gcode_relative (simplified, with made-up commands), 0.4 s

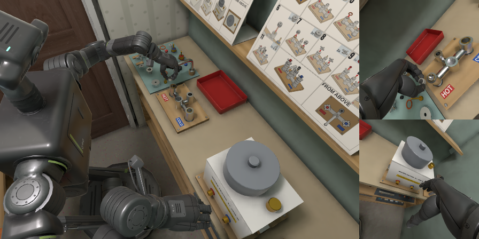R 361 -293 237, 0 0 -100, 100 0 0, 96, tips 15 -12 123, 21 106 124, 4 106 125, -13 107 122, -28 104 102. L 415 342 116, 0 0 -100, -100 -2 0, 13, tips 16 -32 124, 24 -60 126, 6 -58 125, -10 -43 56, -22 -42 51. Base. Camera 347 -406 834, 8 56 -82, 99 -17 -2

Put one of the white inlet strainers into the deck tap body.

T1 G91 G1 X0.4 Y-0.3 Z-0.2
T2 G91 G1 X6.4 Y-17.6 Z-11.8 A0.2 B-0.1 C0.1 S0.5
T2 M100 (index) 0.0 1.4 -0.4
